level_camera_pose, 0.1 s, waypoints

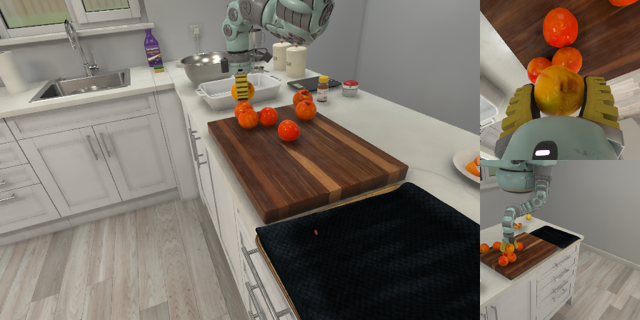R -14 277 844, 1 100 1, 2 1 -100, 64. Camera 433, -4 53 85, 100 8 0
R496569461501600501502501400064

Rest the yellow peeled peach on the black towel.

R478569442500600500523500403056
